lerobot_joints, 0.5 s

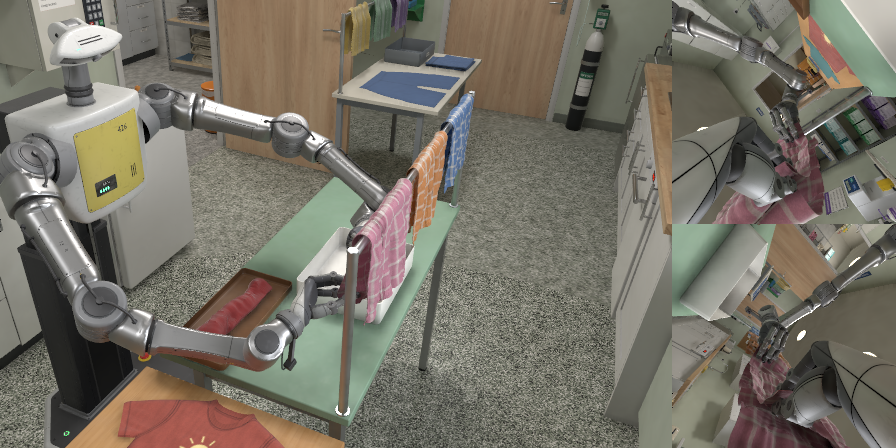R joints 52 33 -56 53 4 52 -27, 833 -83 1067, 83 54 14, -56 81 20, 0, tips 17 44 135, 24 54 136, 5 52 136, -12 52 131. L joints 75 38 -94 40 -139 -65 152, 838 91 1053, 83 -55 12, 56 81 -17, 0, tips 17 -41 135, 26 -53 135, 7 -53 136, -12 -51 131. Torso joints 765. Base. Camera 1170 -1041 1847, -32 80 -51, 92 39 4
{"right_j1.pos": 52.0, "right_j2.pos": 32.6, "right_j3.pos": -55.8, "right_j4.pos": 53.3, "right_j5.pos": 4.3, "right_j6.pos": 51.7, "right_j7.pos": -26.5, "right_grip.pos": 0, "right_thumb_x.pos": 17.3, "right_thumb_y.pos": 43.6, "right_thumb_z.pos": 134.8, "right_index_x.pos": 24.4, "right_index_y.pos": 53.5, "right_index_z.pos": 135.5, "right_middle_x.pos": 5.4, "right_middle_y.pos": 51.8, "right_middle_z.pos": 135.6, "right_ring_x.pos": -11.7, "right_ring_y.pos": 51.5, "right_ring_z.pos": 131.4, "left_j1.pos": 74.5, "left_j2.pos": 37.6, "left_j3.pos": -93.8, "left_j4.pos": 40.0, "left_j5.pos": -139.5, "left_j6.pos": -64.6, "left_j7.pos": 152.2, "left_grip.pos": 0, "left_thumb_x.pos": 17.0, "left_thumb_y.pos": -41.5, "left_thumb_z.pos": 134.6, "left_index_x.pos": 25.6, "left_index_y.pos": -52.6, "left_index_z.pos": 135.2, "left_middle_x.pos": 7.1, "left_middle_y.pos": -53.3, "left_middle_z.pos": 136.3, "left_ring_x.pos": -11.5, "left_ring_y.pos": -51.4, "left_ring_z.pos": 131.4, "t1.pos": 764.7, "forward.pos": 0.0, "left.pos": 0.0, "turn_left.pos": 0.0}

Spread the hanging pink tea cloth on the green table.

{"right_j1.pos": 51.6, "right_j2.pos": 33.1, "right_j3.pos": -55.5, "right_j4.pos": 54.6, "right_j5.pos": 4.1, "right_j6.pos": 51.0, "right_j7.pos": -26.4, "right_grip.pos": 0, "right_thumb_x.pos": 20.9, "right_thumb_y.pos": 73.4, "right_thumb_z.pos": 120.6, "right_index_x.pos": 20.5, "right_index_y.pos": 36.2, "right_index_z.pos": 127.7, "right_middle_x.pos": 5.4, "right_middle_y.pos": 43.0, "right_middle_z.pos": 130.5, "right_ring_x.pos": -11.7, "right_ring_y.pos": 52.2, "right_ring_z.pos": 131.4, "left_j1.pos": 74.5, "left_j2.pos": 38.0, "left_j3.pos": -93.9, "left_j4.pos": 40.9, "left_j5.pos": -139.3, "left_j6.pos": -64.3, "left_j7.pos": 151.8, "left_grip.pos": 0, "left_thumb_x.pos": 20.7, "left_thumb_y.pos": -71.1, "left_thumb_z.pos": 121.1, "left_index_x.pos": 20.4, "left_index_y.pos": -36.8, "left_index_z.pos": 127.6, "left_middle_x.pos": 5.6, "left_middle_y.pos": -42.5, "left_middle_z.pos": 130.5, "left_ring_x.pos": -11.5, "left_ring_y.pos": -52.0, "left_ring_z.pos": 131.4, "t1.pos": 764.7, "forward.pos": 0.0, "left.pos": 0.1, "turn_left.pos": 0.0}
